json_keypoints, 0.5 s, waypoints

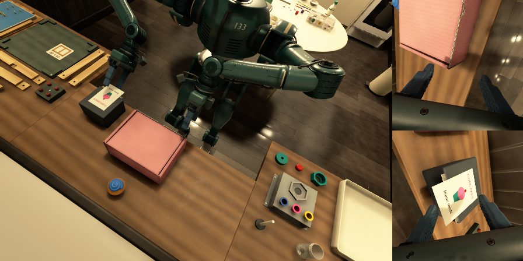R 493 -254 105, 77 1 -64, 64 0 77, 69. L 478 88 134, 48 2 -87, -87 -2 -49, 76. Base. Camera 842 222 715, -51 -14 -85, -50 85 16
{"right": {"points": [400.8, -255.6, 181.8, 464.4, -254.2, 70.7, 521.3, -253.8, 138.8]}, "left": {"points": [419.6, 86.1, 239.2, 435.8, 87.3, 110.9, 519.8, 89.4, 157.6]}, "base": [0.0, 0.0, 0.000]}

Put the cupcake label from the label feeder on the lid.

{"right": {"points": [408.3, -255.2, 172.6, 488.4, -254.0, 81.3, 512.4, -253.9, 110.1]}, "left": {"points": [438.9, 198.3, 257.4, 472.5, 200.9, 132.6, 549.3, 202.7, 190.4]}}
